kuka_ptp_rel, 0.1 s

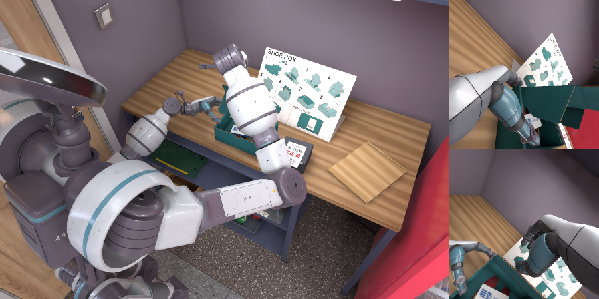R joints 72 22 -45 109 32 -88 33, 750 20 1152, 20 3 -98, 91 37 19, 44, tips 21 26 153, 30 90 154, 5 90 155. L joints 28 13 -4 97 71 -52 40, 731 79 948, 8 -99 -13, -97 -11 21, 119, tips 21 17 150, 30 -133 152, 5 -133 153. Torso joints 524. Base. Camera -82 -587 1953, 49 42 -77, 60 -80 -6

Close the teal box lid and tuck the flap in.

R: GRIP(43.9)
L: PTP_REL {A1 -0.11, A2 -0.17, A3 -0.14, A4 0.03, A5 -0.18, A6 0.16, A7 -0.02}
